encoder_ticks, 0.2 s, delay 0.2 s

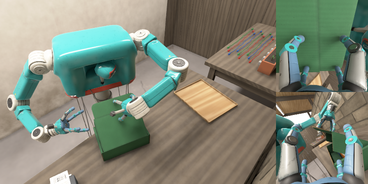R joints -12 41 -16 117 144 -57 64, 287 -170 950, 16 94 29, 28 23 -93, 126, tips 0 -72 123, 72 0 123, 0 72 124, -72 0 124. L joints 84 29 -74 81 -49 102 -62, 338 57 992, -72 -4 -69, -46 -72 52, 113, tips 0 63 123, 63 0 124, 0 -63 123, -63 0 123. Torso joints 439. Base. Camera 954 -121 1676, -69 27 -67, 38 92 -2
1916,2509,1869,3377,3690,1401,2780,126,0,-72,123,72,0,123,0,72,124,-72,0,124,3008,2381,1206,2969,1494,3206,1347,113,0,63,123,63,0,124,0,-63,123,-63,0,123,439,0,0,2048

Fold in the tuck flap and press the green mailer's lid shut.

1970,2454,1791,3370,3627,1471,2795,126,0,-72,123,73,0,123,0,73,124,-73,0,124,3006,2382,1207,2970,1495,3204,1347,112,0,63,123,63,0,123,0,-63,124,-63,0,123,439,0,0,2048
